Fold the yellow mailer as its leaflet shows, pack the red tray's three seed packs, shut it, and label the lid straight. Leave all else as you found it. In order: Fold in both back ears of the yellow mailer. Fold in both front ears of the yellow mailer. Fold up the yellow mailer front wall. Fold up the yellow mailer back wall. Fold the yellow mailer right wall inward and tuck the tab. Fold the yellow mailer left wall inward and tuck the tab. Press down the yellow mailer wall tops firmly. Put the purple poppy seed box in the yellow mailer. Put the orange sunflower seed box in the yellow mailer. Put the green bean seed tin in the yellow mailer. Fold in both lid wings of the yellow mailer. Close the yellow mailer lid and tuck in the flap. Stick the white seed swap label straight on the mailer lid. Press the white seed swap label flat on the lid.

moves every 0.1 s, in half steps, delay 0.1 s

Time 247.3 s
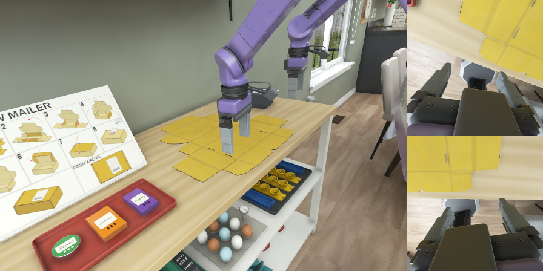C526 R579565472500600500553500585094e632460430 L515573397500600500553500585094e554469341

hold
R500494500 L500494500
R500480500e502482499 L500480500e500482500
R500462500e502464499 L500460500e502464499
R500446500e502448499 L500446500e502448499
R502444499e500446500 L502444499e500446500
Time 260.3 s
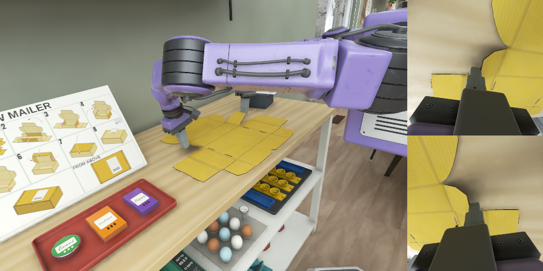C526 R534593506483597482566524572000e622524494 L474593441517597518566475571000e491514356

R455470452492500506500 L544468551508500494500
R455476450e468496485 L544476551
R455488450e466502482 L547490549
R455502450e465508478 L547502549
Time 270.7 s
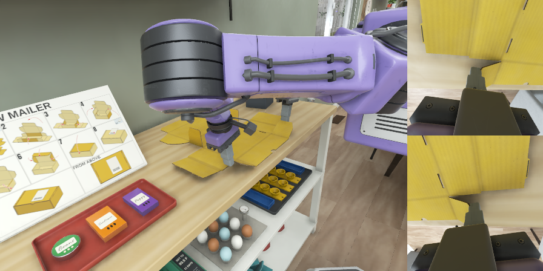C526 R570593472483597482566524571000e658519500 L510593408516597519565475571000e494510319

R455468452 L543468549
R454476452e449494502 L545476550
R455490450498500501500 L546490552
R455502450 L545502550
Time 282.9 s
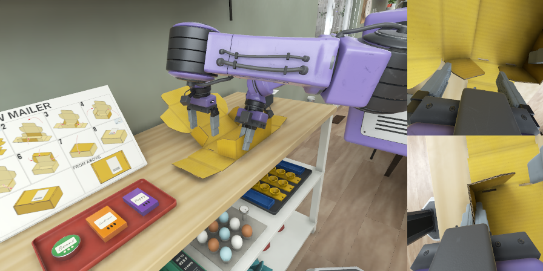C526 R522596429467587464426499567007e615542486 L491584445498600502573503432093e494509363

L541498463e494492470
L540504461e493498468
L538510462
L537514465
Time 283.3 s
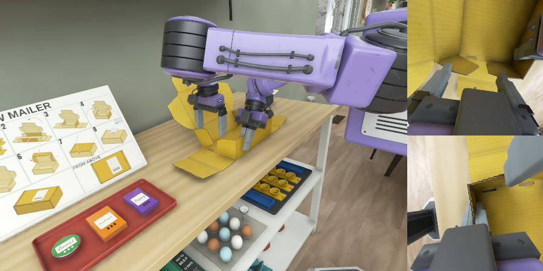C526 R522596429467587464426499567007e615542486 L498582439498600502573502432092e492507358

L532518469
L528518473
L513516486
L499514498498500496482
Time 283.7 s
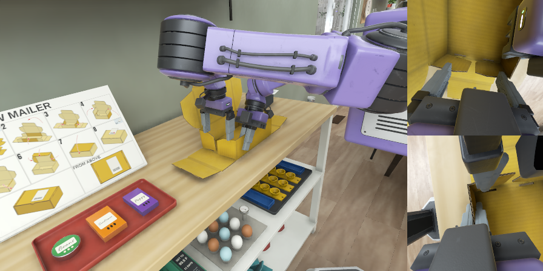C526 R522596429466587464426499567007e615542486 L503584434499600501573501432092e492506354

L492514508
L486514513497500499474
hold
R497520499
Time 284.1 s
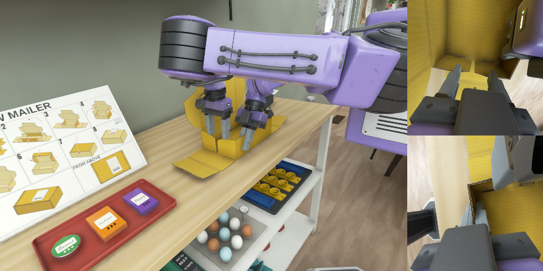C526 R522596429466587465426499567007e615542486 L503584435499600500573501432055e492506355

L493512503499500498500
hold
hold
hold
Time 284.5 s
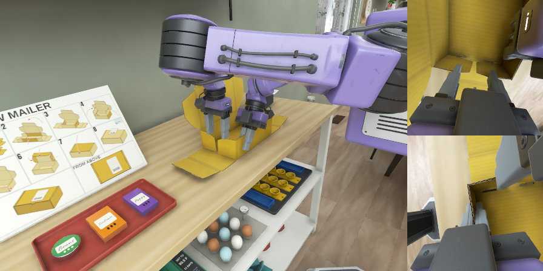C526 R523596429466587465426499567007e615542486 L502584435499600501573501432055e492506355

R496520502499498498513
hold
hold
R496502502
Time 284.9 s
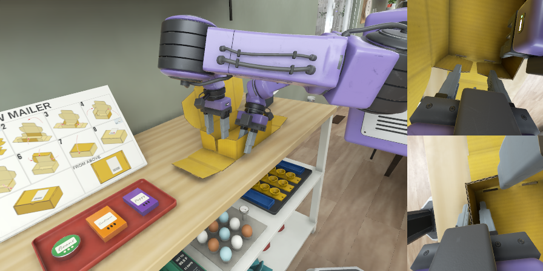C526 R522599429467587465426499567020e615543486 L502584435499600501573501432055e492506355

R499492503
R505452511499502498500e510480513
R514406522499504498500e517456525
R526378541500510496500e528434536
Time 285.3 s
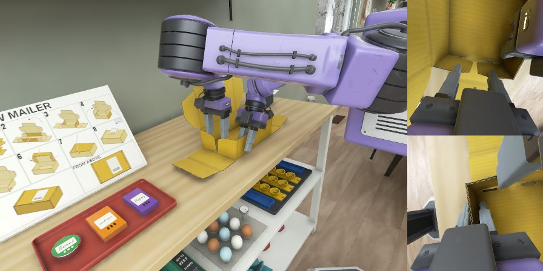C526 R523592430467587464426499567020e616540488 L502584435499600501573501432055e492506355

R538384558501518491500e539424540
R551420585500536480500e555428542
R563458608501552471497e567438539
R572486624501562467500e573450534
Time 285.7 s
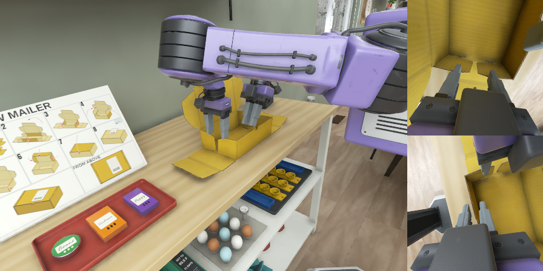C526 R530577439468589469435503576020e621531493 L502584435499600501573501432055e492506355

R576494628502566464497e573456528
R577496630504568464500e573456523
R579498629503568462500e566456517 Le499508503
R577502630502570464500e559460512
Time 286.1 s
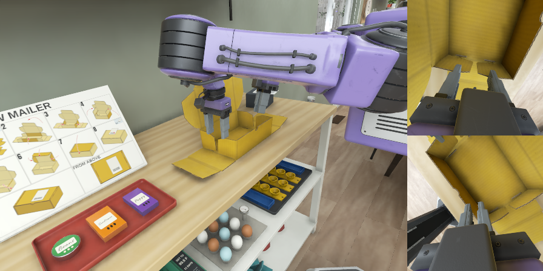C526 R543575460476595481470512595014e634523498 L502584435499600501573501432055e492506355

R575508631503570466496e560468509
R570518629505572472500e553478506
R566530629507574475500e547486504
R562538626508574479500e545494503
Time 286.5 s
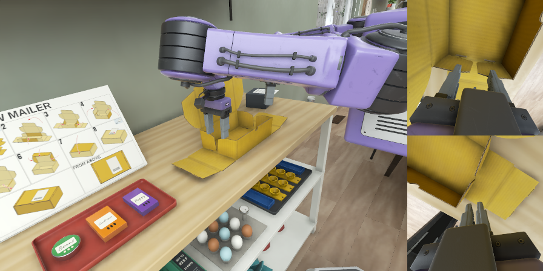C526 R558577483488599491517511598010e646517500 L502584435499600501573501432055e492507354

R560544625507574482497e538498501
R557550619507572482500e529504501
R551556609508566483495e520508500
R537572582507550486500e507518501
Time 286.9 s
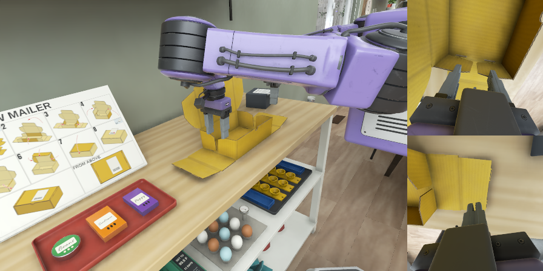C526 R567583501495600497553505585000e651516500 L502584435499600501573501432055e492507355

R522586552505530491500e496528500
R510592524
R502580510502504499500
R497554503
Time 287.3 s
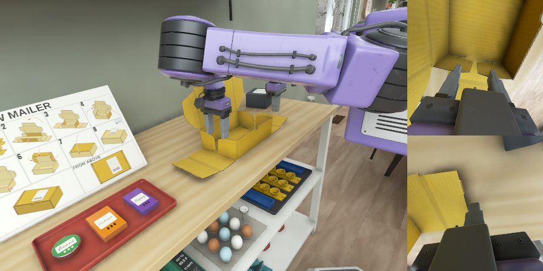C526 R571597509500600500568500574000e652520500 L502584435499600501573501432055e492506355

hold
hold
hold
hold
hold
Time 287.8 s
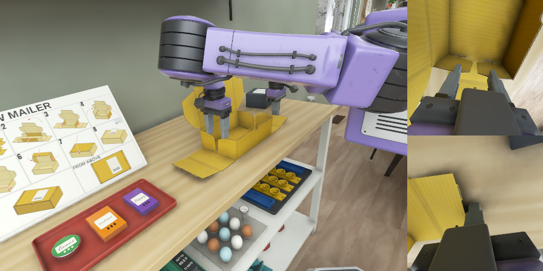C526 R571602509500600500568500574000e651523500 L502584435499600501573501432055e492507355

hold
R494502502
hold
R494504502
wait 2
R497502503
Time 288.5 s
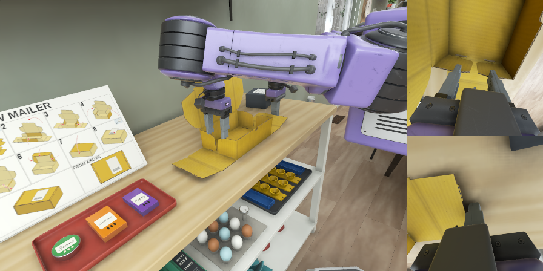C526 R571602509500600500568500574000e650523500 L502584435499600501573501432055e492507355

hold
R494502501498500501500
R489502494495500504500
R484498487489500509500
R482484484481500517500
R481468482473500523500
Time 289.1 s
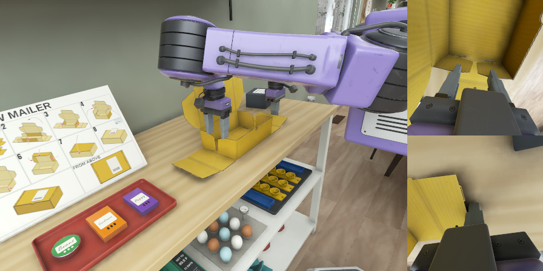C526 R570602508498600498568503574000e650523500 L502584435499600501573501432055e492507355

R476452480469500529500e539506499
R468442470467500529500e536506498
R460434463467500529500
R455430456474500522500
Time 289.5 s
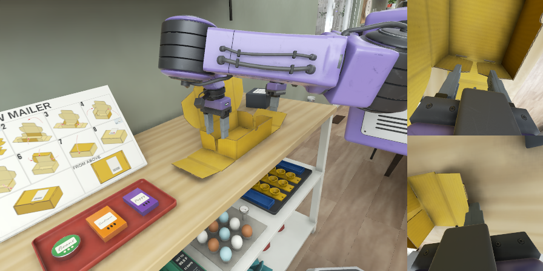C526 R567595505483597482566525571000e656523500 L502584435499600501573501432055e492507355

R454428454489500509500
R454432452506500493500
R454438454522500480500
R453448457530500479500e432456499
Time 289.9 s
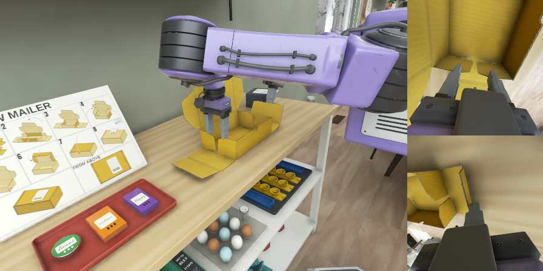C526 R560583498475593474563536569000e655521500 L502584435499600501573501432055e492507355

R450458465530504489500
R449472472528506503528
R448484474528506514500
R450494474529506518540
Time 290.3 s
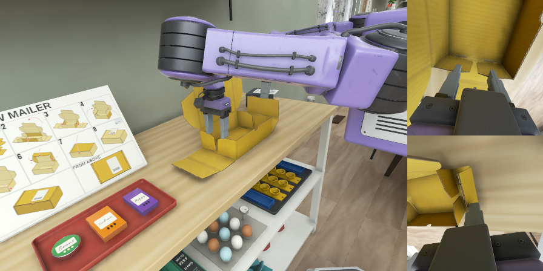C526 R553575492482598490567519572005e646514500 L502584435500600501573501432055e492507355

R451504467531506522527e477496497
R450512460533506521534e472500497
R449522452533504521500e456504493
R452532453536504517500e443504489
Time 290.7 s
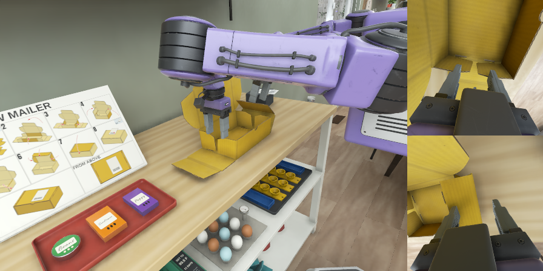C526 R545574486472596508567514573079e642512499 L502584435499600501573501432055e492507355

R459538461540502511500
R471542473537502506500
R481542482
R487542490511500500505
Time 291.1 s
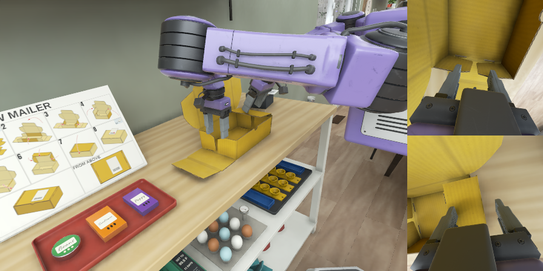C526 R538579479465589529568503573079e632513497 L502584435500600501573501432055e492506355

R491542493
R491540495500498500492
R495540498
R499542503499500498476e498524501
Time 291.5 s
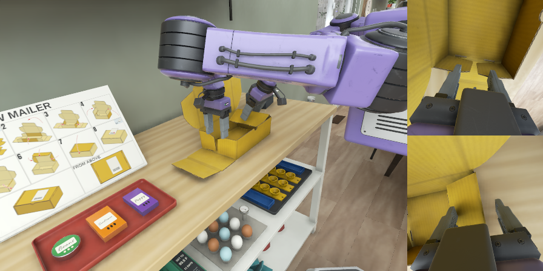C526 R536586478464587534568500573079e627515496 L502584435500600501573501432055e492506355

R503542507499500498500
R507540512499500498481
R508538514
R508534514500500500490
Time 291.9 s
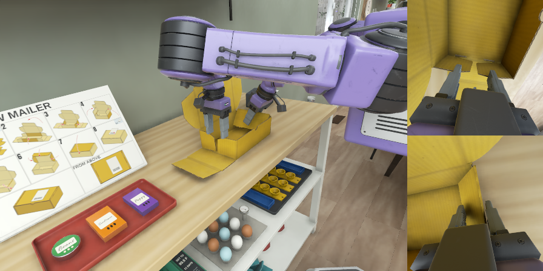C526 R537592478464587533568500573036e627518496 L502584435500600501573501432055e492507355

R508530514502500499484
R507526512501500497473
R503522507
R500520504
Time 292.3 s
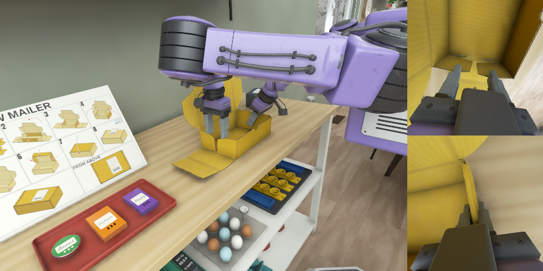C526 R538596480463587533567501574015e629520497 L502584435500600501573501432055e492507355

R500524504
hold
R499524503
hold
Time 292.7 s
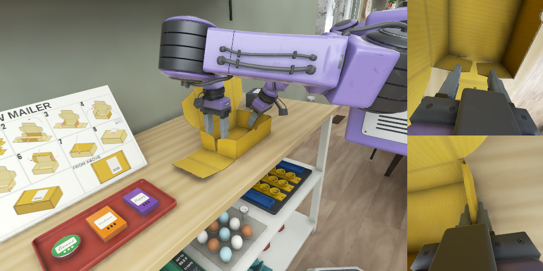C526 R538596480463587533567500574013e629520497 L502584435500600501573501432055e492507355

hold
hold
R499532503499502498504
R499542503
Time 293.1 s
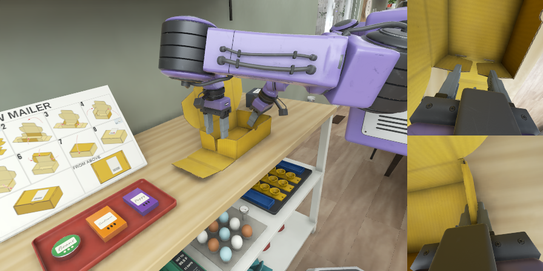C526 R538596480464587533567500574013e629520497 L502584435500600501573501432055e492507355

R499552503
R499552503499502498504e494530496
Re494528496
R497542503
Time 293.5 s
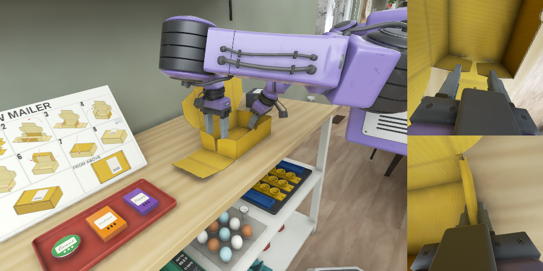C526 R538599480465588532567500574014e628522496 L502584435500600501573501432055e492506355

hold
hold
R495528504 L490482491499486498500
R495522504 L478456479499470498494e500478465
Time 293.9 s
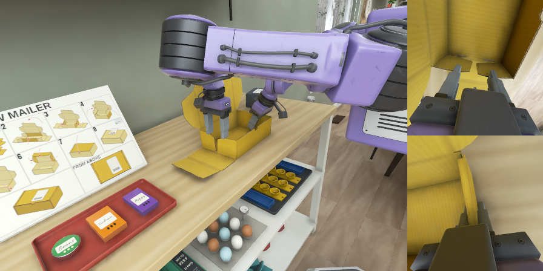C526 R539599479465588532567500574014e628522496 L502584435500600501573501432055e492506355

R495514504 L461452464499450498500e500476448
R497506503 L449468452500436500489e498484440
L444492446500426500500
L443502444500422500489
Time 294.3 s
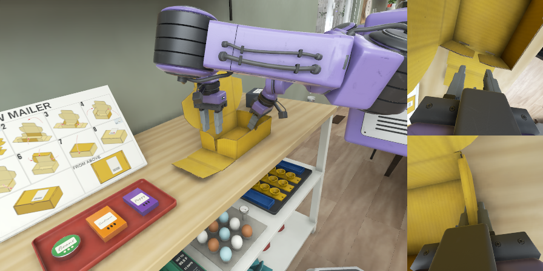C526 R539599479465588532567500574014e628522496 L497578430500600501587500451038e492503348

L445508443497422499500
L447512442497422499492e501500452
L449516446499422498500e501506452
L449522446500422500493e502510454
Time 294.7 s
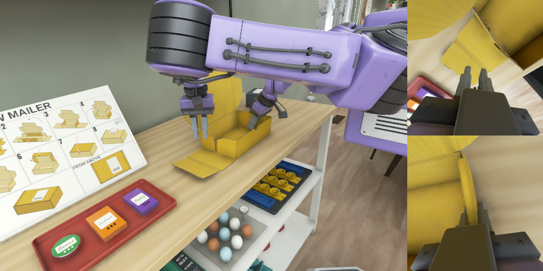C526 R538599479465588532567500574014e628522496 L488578420500600500600500494019e492502339

L449524448500422500500e503508457
L451528447498422501496e504508459
L452532449500422500500
L454542452500426500494
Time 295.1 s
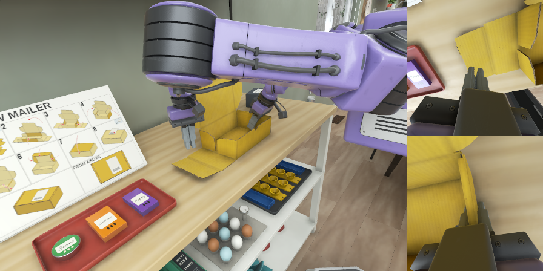C526 R538599479465588532567500574014e628522496 L479582410500600500590500544006e492504330

L461564460500440500500
L473584472498458501500
L485590485498476501500
L493582494e493528514
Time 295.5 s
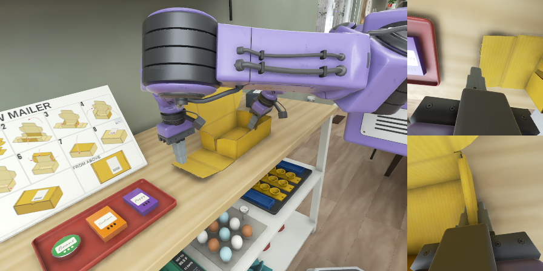C526 R538599479465588532567500574014e628522496 L473591404500600500571500570000e492506328

L499554498
hold
L501508502
hold
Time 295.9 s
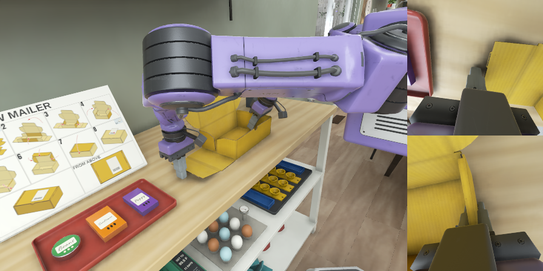C526 R538599479465588532567500574014e628522496 L472602403500600500568500574000e491510330

hold
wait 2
L505500507503500497500
L510500513508500492500
L514488518516500487500
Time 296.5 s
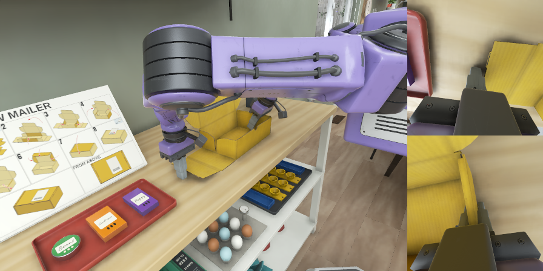C526 R538599479465588532567500574014e628522496 L472602403500600500568500573000e491510330

L515474520524500479500
L518458523529500472500
L525446528532500469500
L534436538535502470500
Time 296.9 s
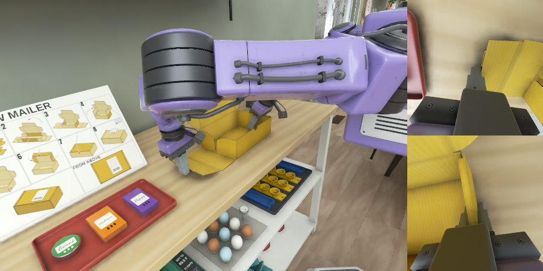C526 R538599479466588532567500574014e629522496 L475598406510599511567485573000e492511326

L539428544532502473500
L542428547518502486500
L543428549500500500500e498474520
L543436549482500514500e494456548
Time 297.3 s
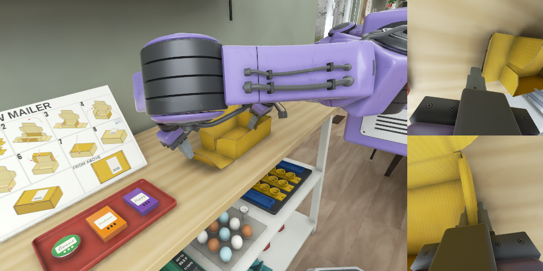C526 R538599479465588532567500574014e629522496 L480587412525593528563462568000e493511321

L540442548473500524500e494448563
L534454549481498528500
L527466549495496528528
L522478552508494529500
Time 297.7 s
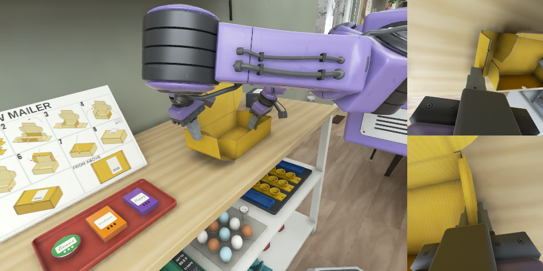C526 R538599479466588532567500574014e628522496 L487577420515597518566477571000e492503329

L522488552514494529540
L527500549518494532528
L535508550519494533530e501486523
L542518552519496535500
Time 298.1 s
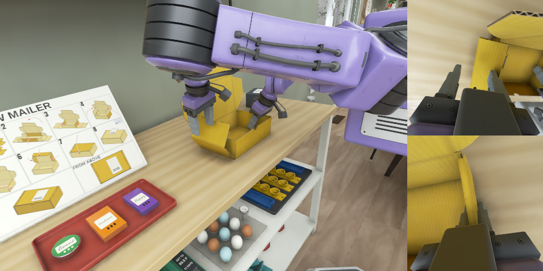C526 R539599480466588532568499573014e628522496 L491573428497597524567484572055e493499334

L545526555518496536500
R497506503 L539536546510498539500
L530542535504498540500
L518542523499500529500
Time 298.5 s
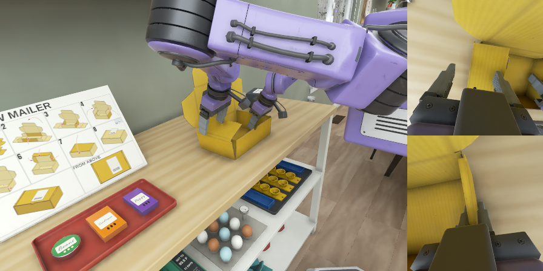C526 R538599480465588532567500574014e628522496 L498577436476591533568491573078e493496342

L511542515498500516505
L507540510
L505540507498500501487e495524524
L502540506e494524518
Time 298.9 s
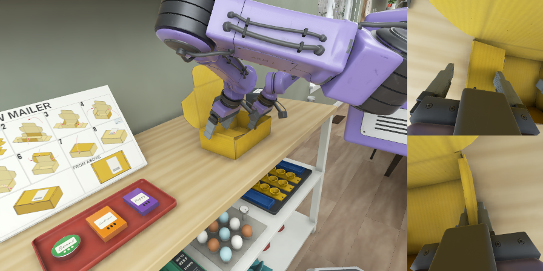C526 R538599480465588532567500574014e628522496 L501583439464587533568500573083e495495353

L499540503500500500479
L495540498
L490540491500502500480
L488540488
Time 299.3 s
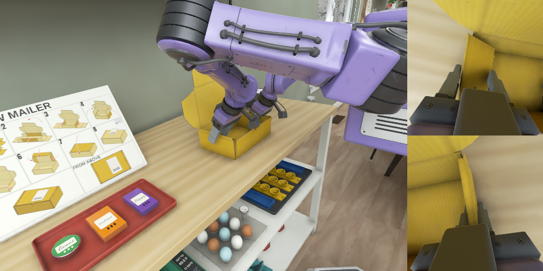C526 R538599480465588532567500574014e628522496 L502590440464587534568500573042e493500355

L488540488499500498490
L490530491500500500485
L490526491498500501490
L494524496497500499478
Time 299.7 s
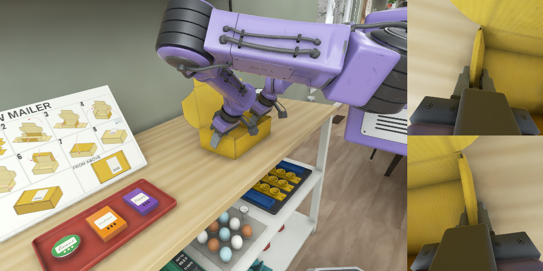C526 R538599479465588532567500574014e628522496 L500595438464587534568499573022e493501354

L495520498
L497520499
L497522499
hold
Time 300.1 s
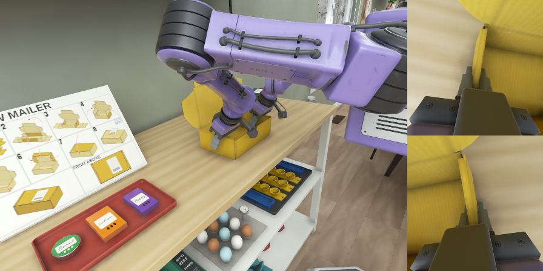C526 R538599480465588532567500574014e628522496 L500596437464587534568499573014e493502354

hold
hold
L498530501497502499504
L498540501
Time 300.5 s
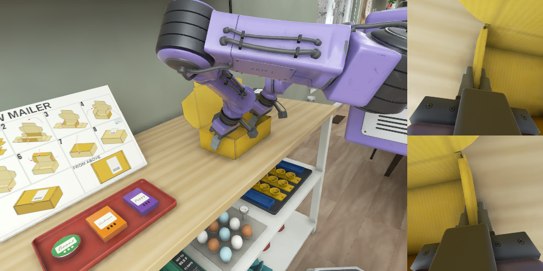C526 R538599480465588532567500574014e628522496 L500596437464587534568499574013e493502354

L498548501497502499504
L498550501497502499500
L499544503
hold
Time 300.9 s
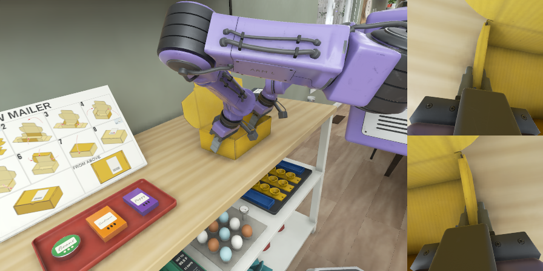C526 R539599479466588532568500574014e628522496 L500599437464587533568500574014e493503356

hold
hold
hold
R493502505 L495516504
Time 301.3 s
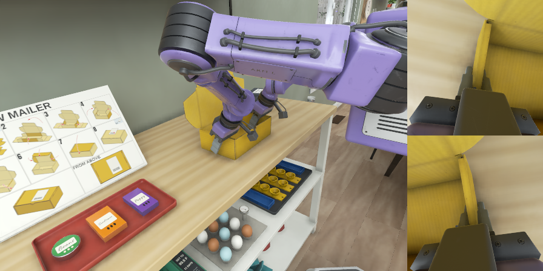C526 R539599479466588532568500574014e628522496 L500599437465588532568500574014e493503356

R495500509 L496500506e497508493
R498500525503502503500 L496496526503504503500
R500500546502504504500 L497496549
R506500560501506502500 L500498567503506503500
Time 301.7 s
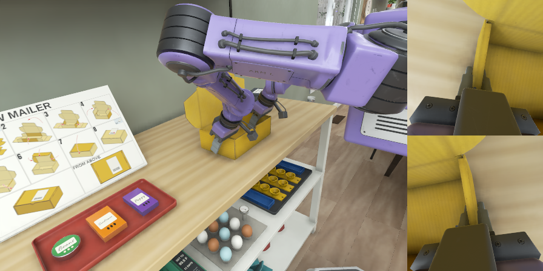C526 R539599480465588532568500574014e629522496 L500599438465588532568500574013e493504356

R510502565501506502500 L503498573503506501500
R511502567500506500500 L504498575503508501500
R509502561502506499500 L503498568
R505502543502504499500 L501498549501506502500
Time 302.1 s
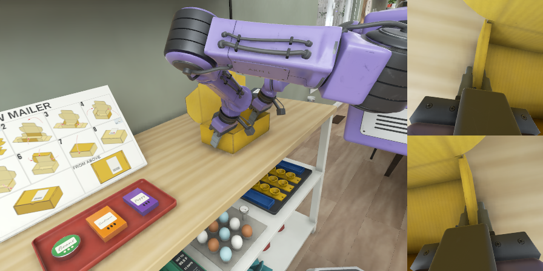C526 R540599490465588534570500571014e633521498 L500599449466588534570500571013e495504365

hold
R501502508
hold
hold
